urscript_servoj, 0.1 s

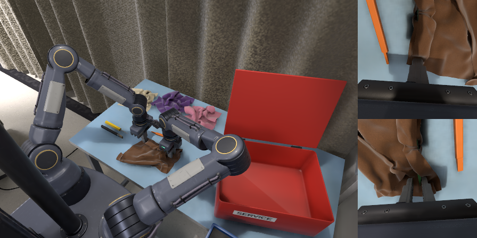R joints 24 58 57 108 -72 72 -20, 428 -94 20, 0 0 -100, 100 1 0, 17. L joints -7 45 18 107 -45 47 -33, 427 63 16, 1 0 -100, -100 0 -1, 0. Torso joints 514. Base. Camera -66 -451 868, 59 38 -72, 54 -84 0
servoj([0.4150, 1.0169, 0.9977, 1.8894, -1.2631, 1.2494, -0.3577]) # right
rq_move(216) # right
servoj([-0.1153, 0.7811, 0.3224, 1.8615, -0.7904, 0.8273, -0.5709]) # left
rq_move(255) # left
set_torso([0.514])
set_base([0.000, 0.000, 0.0000])

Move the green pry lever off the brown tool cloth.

servoj([0.4161, 1.0158, 0.9981, 1.8896, -1.2655, 1.2466, -0.3578]) # right
rq_move(232) # right
rq_move(248) # left
